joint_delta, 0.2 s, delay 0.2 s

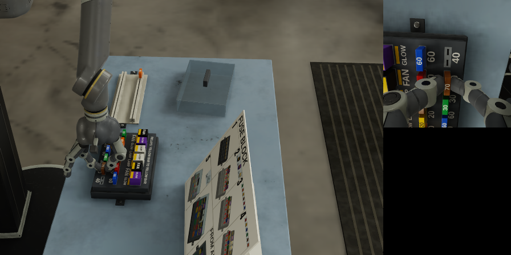R joints 27 66 -33 101 52 40 76, 373 -425 917, 0 0 -100, -100 9 0, 2, tips 0 -14 175, 30 94 176, 0 12 177, -30 102 174. Torso joints 995. Camera 574 -1607 2027, 3 77 -64, 100 -4 0

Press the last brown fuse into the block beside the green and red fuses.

R502500500501500500498504t500498500i500500500m500502500r500502499
